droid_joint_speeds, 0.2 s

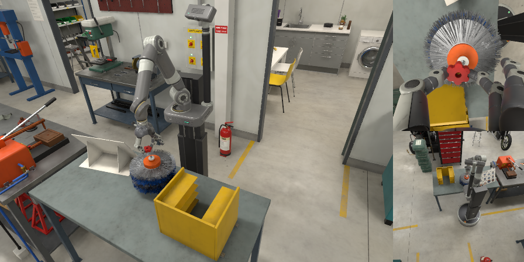R joints 42 17 43 123 -31 53 -164, 484 -24 303, 0 0 -100, -95 31 0, 37, tips 0 -32 176, 30 97 176, 0 28 177, -30 94 176. Torso joints 963. Base. Camera 1442 754 1192, -76 -35 -55, -39 92 -4

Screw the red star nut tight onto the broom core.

[-0.01, 0.03, -0.01, -0.02, -0.02, 0.01, 0.01, 0.85, 0.000, 0.000, 0.000, 0.000, 0.000, 0.000, 0.000, 0.000, 0.000, 0.000, 0.000, 0.000, 0.000, -0.090, -0.001, 0.10]
